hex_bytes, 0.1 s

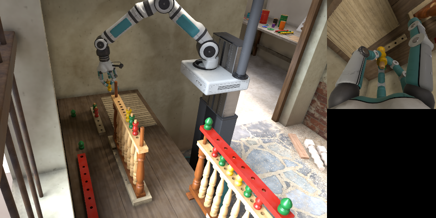R -281 732 1448, 12 99 0, -91 11 -41, 14, tips 0 -14 144, 90 -29 145, 9 13 145, -9 13 145, -90 -29 145. Base. Camera 1004, 4 52 85, 100 -7 0

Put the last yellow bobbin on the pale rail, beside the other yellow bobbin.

8F079975E7F87F87E7FF1800800800800800800800800800800800800800800800800800800
